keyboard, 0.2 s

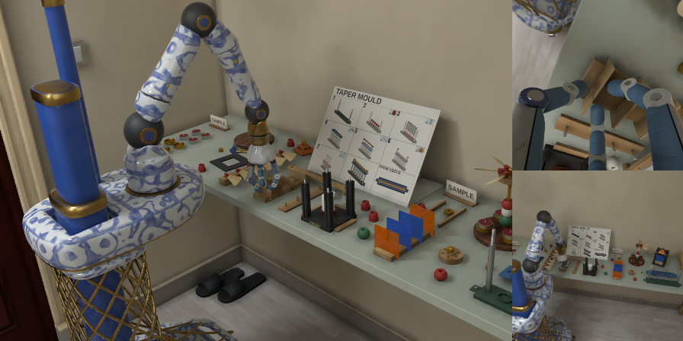R -46 846 1714, 0 100 1, 76 0 65, 28, tips 0 -22 146, 19 11 147, -19 11 146. Base. Camera 891, -3 42 91, 100 8 0

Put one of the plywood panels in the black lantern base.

> f1
